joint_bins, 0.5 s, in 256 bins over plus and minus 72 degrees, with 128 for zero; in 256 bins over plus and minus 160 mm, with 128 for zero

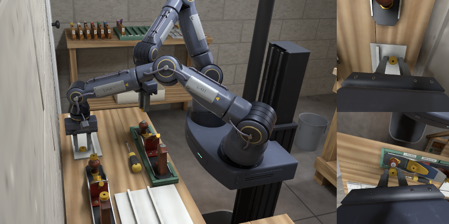R joints 5 17 31 119 -31 60 -152, 352 -131 998, 0 0 -100, -29 96 0, 24. L joints -42 82 -50 45 33 74 105, 598 -69 886, -1 0 -100, 100 1 -1, 33. Torso joints 527. Base. Camera 651 1018 1612, -29 -83 -47, -95 30 6

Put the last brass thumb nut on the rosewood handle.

128 128 128 128 128 128 128 1 128 128 128 128 128 128 128 0 128 128 128 128
